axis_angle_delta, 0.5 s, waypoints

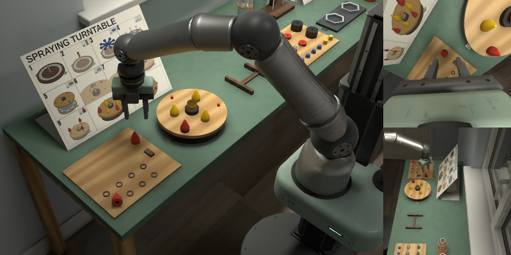R 287 -482 110, 0 1 -100, -70 71 1, 44. Camera 882 282 978, -53 -49 -69, -68 73 1

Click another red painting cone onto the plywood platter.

position: 0.6 -0.7 -1.2; rotation: -0.77 -0.64 0.02 0.4
